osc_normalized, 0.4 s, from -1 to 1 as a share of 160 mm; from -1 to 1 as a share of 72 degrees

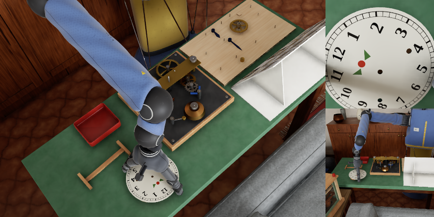R 951 -449 851, 3 -10 -99, -78 -62 4, 152, tips 0 -96 174, 15 94 176, -15 94 176. Camera 1396 -490 1929, -52 13 -84, 39 91 -10

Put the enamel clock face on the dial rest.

[0.028, -0.040, 0.012, 0.051, 0.044, 0.001, -1.00, 0.000, 0.000, 0.000, 0.000, 0.000, 0.000, 0.000, 0.000, 0.000]
